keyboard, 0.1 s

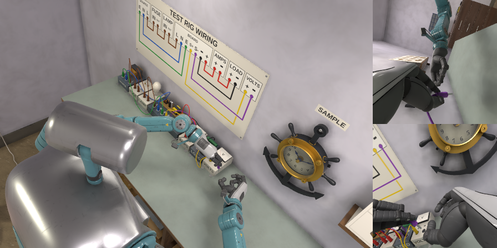R 293 976 633, -37 36 85, 92 0 40, 13, tips 17 27 106, 17 67 108, 6 44 74. L 258 960 685, 65 76 -5, -45 44 78, 0, tips 15 -34 124, 16 -55 126, 6 -44 63. Base. Camera 1136, 10 73 67, 99 -13 0

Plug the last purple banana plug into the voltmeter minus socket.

R> d9 f8 s10 k2 e2 l1 L> a3 f8 w6 i3 q2 j2 x1
